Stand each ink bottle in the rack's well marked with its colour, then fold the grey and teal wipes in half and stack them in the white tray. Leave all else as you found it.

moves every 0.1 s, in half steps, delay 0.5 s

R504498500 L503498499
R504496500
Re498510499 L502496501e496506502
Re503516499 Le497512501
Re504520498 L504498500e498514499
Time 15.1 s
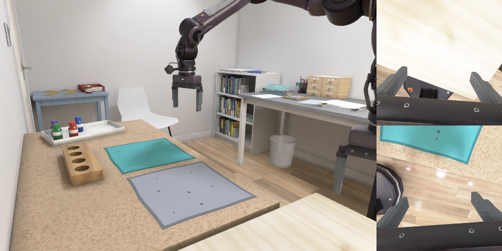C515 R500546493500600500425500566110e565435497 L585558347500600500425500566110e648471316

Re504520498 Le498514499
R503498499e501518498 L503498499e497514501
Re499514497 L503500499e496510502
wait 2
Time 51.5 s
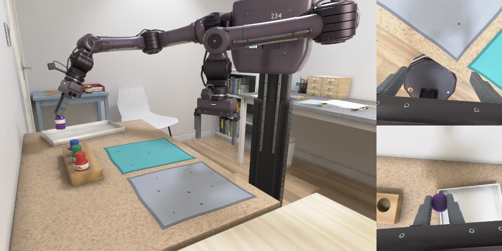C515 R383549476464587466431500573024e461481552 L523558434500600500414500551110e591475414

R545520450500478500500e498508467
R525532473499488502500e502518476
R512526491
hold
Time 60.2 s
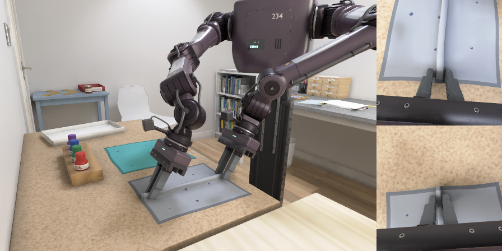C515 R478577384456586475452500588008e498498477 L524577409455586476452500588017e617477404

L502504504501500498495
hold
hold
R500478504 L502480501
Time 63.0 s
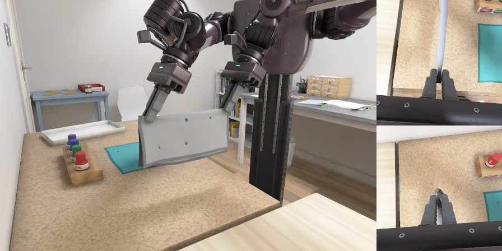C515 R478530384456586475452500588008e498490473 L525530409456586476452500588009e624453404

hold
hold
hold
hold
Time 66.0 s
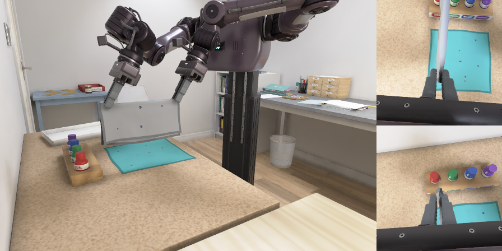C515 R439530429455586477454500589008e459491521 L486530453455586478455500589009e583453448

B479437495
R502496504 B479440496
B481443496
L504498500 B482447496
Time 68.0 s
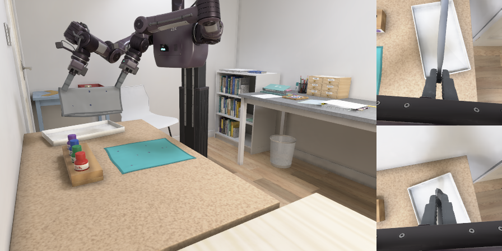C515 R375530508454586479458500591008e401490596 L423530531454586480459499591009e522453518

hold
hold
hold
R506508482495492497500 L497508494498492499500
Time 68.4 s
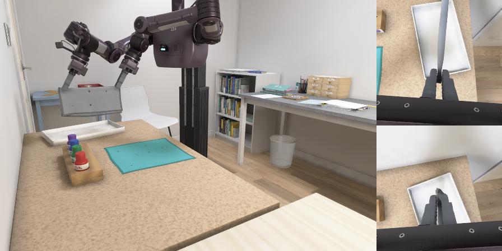C515 R374530509454586479458500591008e401490597 L423530531454586480459500591009e522453518

R511518458491482495500e489510512 L491520483495482497500
R512528440489476491500 L486528476493476496500
R514534427484472488500 L486534471491472495500
R512542431481472489500 L487542474491472495500
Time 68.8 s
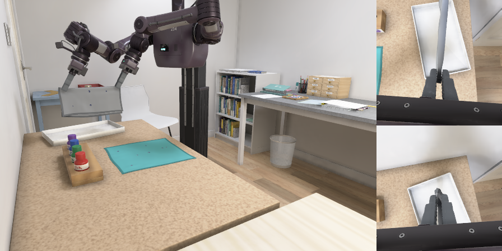C515 R374530509454586479458500591008e401490597 L423530531454586480459500591009e522453518

R511548444479478488500 L489550480490478494500
R505554471477486487500 L493554492491488492500
R497556498478494485500 L494554506491496492500e453526517
R485550522479498484500 L485550522492498493500e445522524
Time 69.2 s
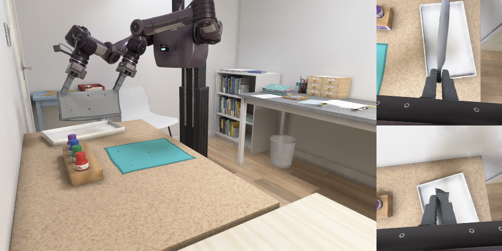C515 R376534500461587470449507586008e400491598 L421534527458587472449503586009e516454519

R477542533481500485500 L477542533492500493500
R471540539485500489500 L471538539493500496500
R471538539491500492500 L471538539495500497500
R471540539 L471540539
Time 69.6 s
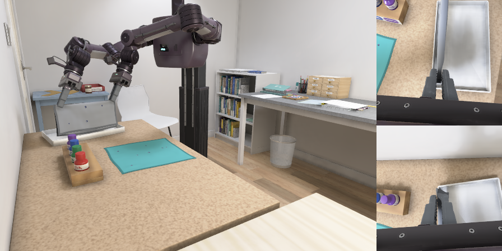C515 R378546488476584451437526574008e397497602 L418546522469586459436513576008e502460523

R472542537498500499500 L471542539
R472544537 L472544537
R472544537 L473542535
R475540532 L477540533
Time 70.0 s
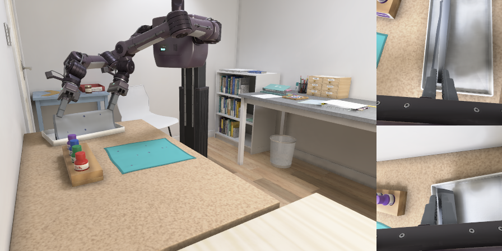C515 R372556495485579441441541569008e392506614 L412556529473585454436520574008e489466530

R481536528 L480536527e483540525
R490520517 L491520516e495532513
Le501514503
hold
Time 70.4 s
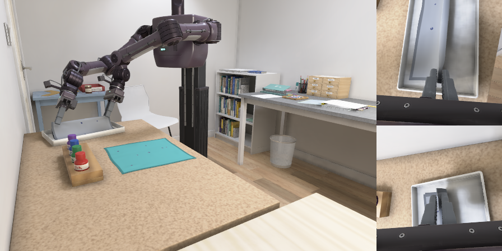C515 R365566503486578440441542569008e390509621 L405566537474585454436521574008e481474538

hold
hold
R502498501 L502498501
R502498501500500500514 L502498501500500500514
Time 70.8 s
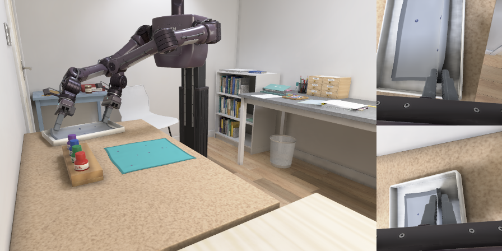C515 R361573507486578440441542569008e389511624 L401573542474585454436520574008e479480541

hold
hold
hold
hold
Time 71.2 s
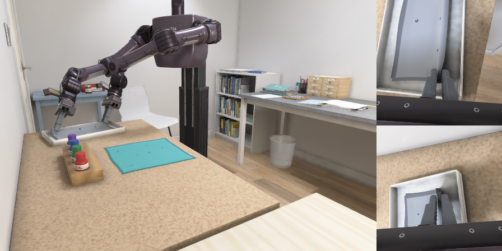C515 R361573507486578440441542569008e389511624 L402573542473585454436520574008e479480541

hold
R502486504 L502486504
R501464510e486488508 L500464507
R505444515503502502505 L505446507502502501505
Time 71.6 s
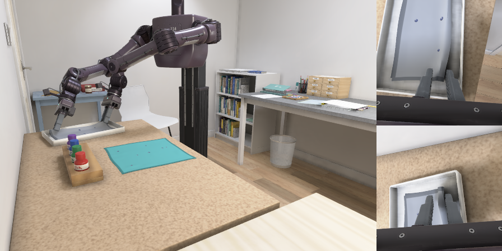C515 R361573507486578440441542569022e389511624 L401573542473585454436520574022e479480541

R512436516512504507500 L518438506505504503500e522462469
R525442510521506512514 L533442496510508506513
R533454503525510517500 L543454486513512505500
R538464499528512519517 L549464480515512506522
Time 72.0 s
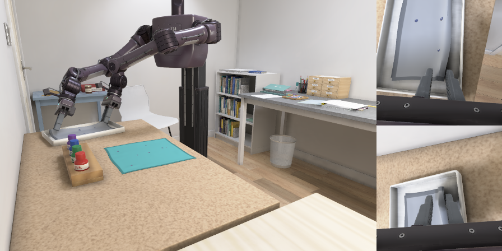C515 R361572507486579440441542569022e389511624 L401572542473585454436520574022e479480541

R535464499531512518500 L549466482515512506500
R531464502529512517506 L543468486514512508506
R529468505524510514500 L537472489512510507500
R523478504517506510500 L526480492508506502500
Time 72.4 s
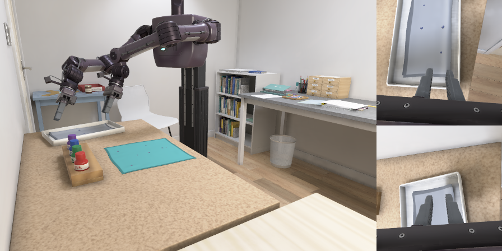C515 R364559510478583449442531575034e387506621 L406558543469586460440514578027e488471531

L511492497
L502498501500500500500
hold
hold
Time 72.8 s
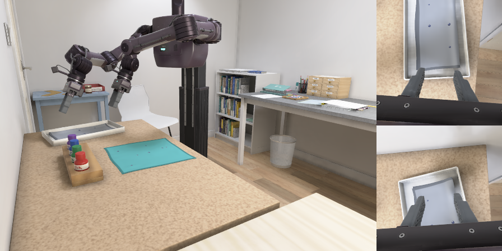C515 R371551510463588470446506584051e395501608 L416551538461588473447503584050e506468521

hold
hold
R503498502 L503500502
R502498501
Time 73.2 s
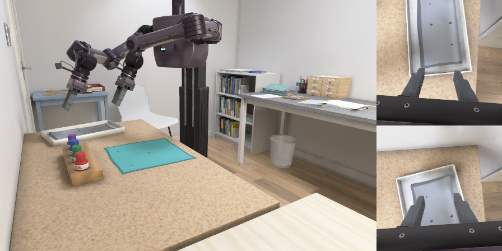C515 R373550510460588475448500585051e396500605 L418549537460588476448500585050e508467520

hold
L502498501
hold
hold
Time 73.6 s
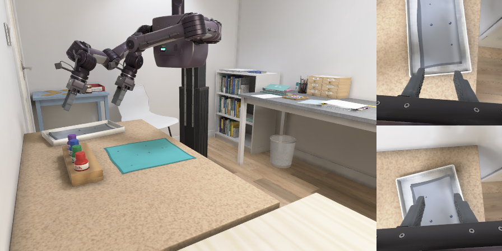C515 R373550510460588475448500585051e396500605 L418550537460588475448500585050e508467520

B500505500
B501513499
B501521498
B501529498
B501537499
B502545498
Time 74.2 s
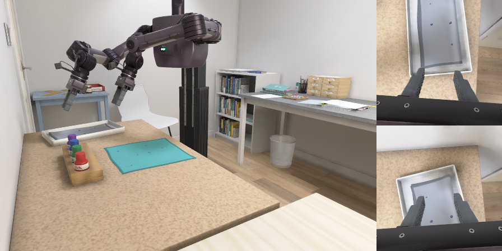C515 R373550510460588475448500585051e396500605 L418550537460588475448500585050e509467520

B503551497
B503555496
B502559496
B502562496
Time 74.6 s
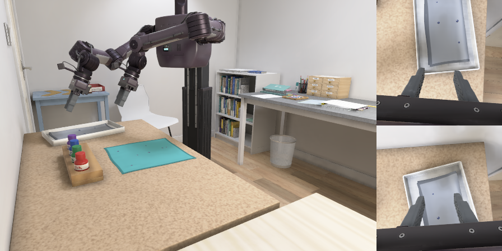C515 R380550504460588476448500585051e407500597 L426550531460588475448501586050e519467512

B503564496
B503564496
B503563497
B503562497
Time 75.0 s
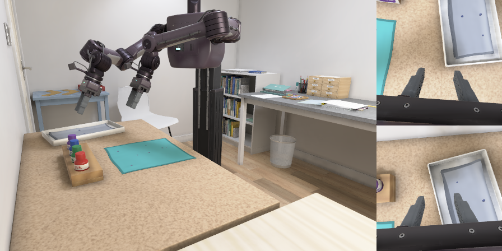C515 R398550491460588476449500586051e426500584 L443550518460588476449500586050e536467497

B503559496
B503555496
B502549497
B502543498
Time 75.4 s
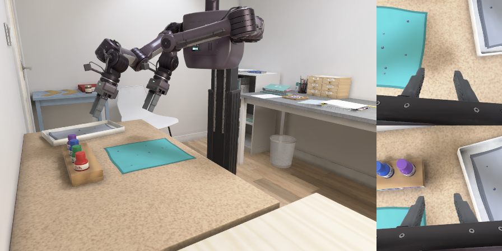C515 R419550475460588477450500587051e448500567 L465550501459588476450500587050e557467479

B502537498
B501529498
B501520498
B501512499
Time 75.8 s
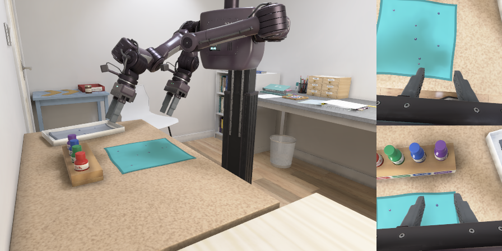C515 R437549460459588477451500587051e466500553 L484550485459588477451500587050e575467464

hold
hold
hold
hold
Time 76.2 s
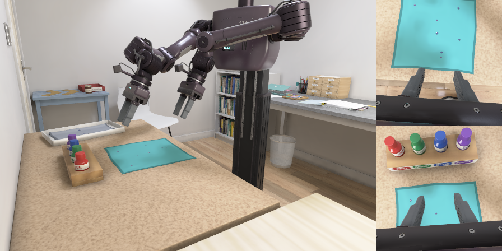C515 R448550451459588477451500587051e476500545 L495550476459588477452500588050e585467455

hold
R496520495499500502500 L497522494499500502500
R488546489 L488548489
R482570483498500503500 L480568482498500503500
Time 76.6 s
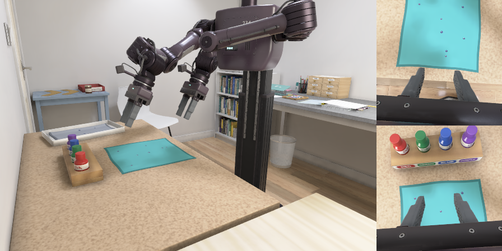C515 R449550450459588477452500588051e477500544 L496550475459588477452500588050e585467454

R480580479497500505500 L478578478499500506500e490540510
R483576486 L484578484
R491564492498500503500 L490566490498500503500
R497552498 L498552496
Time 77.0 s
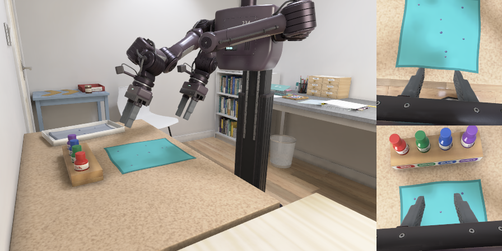C515 R448553449459588477452500588051e477500544 L495553474459588477452500588050e585470455

R502538501 L500538500
R502518504 L502520501
R502504504 L501506503
hold
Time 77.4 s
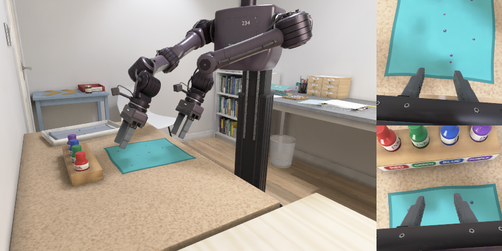C515 R444570445457587477452499588051e481500541 L490570470457587476452500588050e583479457

R502502504500500500490 L501504503500500500490
R502502504500500500490 L502504501501500498490
R502502504500500500490 L502504501501500498490
R502502504500500500490
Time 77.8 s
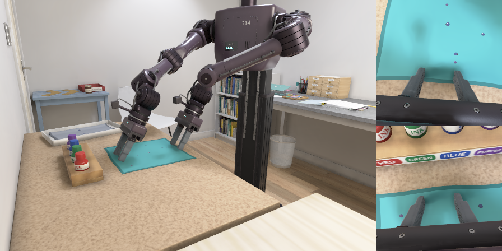C515 R444577444456586476452500588051e483501540 L490577470456586476452500588050e582482457

R502502504500500500490
R501502505501500498490 L502504501500500500490
R501502505501500498490 L502504501500500500490
R502502504500500500490 L502504501501500498490
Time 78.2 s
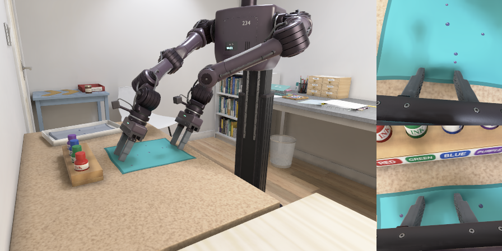C515 R444577444455586476452500588041e483501540 L490577470456586476452500588050e582482457

R502502504500500500490 L502504501501500498490
R502502504500500500492 L503504502500500500490
R502502504500500500494 L503504502500500500490
L503504502501500498494
